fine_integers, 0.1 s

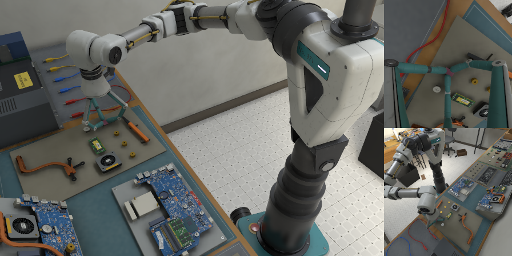R 553 -333 -10, 0 0 -100, -33 94 0, 12, tips 0 -10 165, 12 6 167, -12 6 167. Base. Camera 492 487 694, -20 -71 -68, -96 28 0
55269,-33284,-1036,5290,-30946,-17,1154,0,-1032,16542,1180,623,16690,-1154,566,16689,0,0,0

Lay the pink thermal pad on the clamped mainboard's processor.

55295,-33254,-881,5291,-30945,-22,0,0,-948,16530,705,472,16458,-714,423,16463,16,7,2
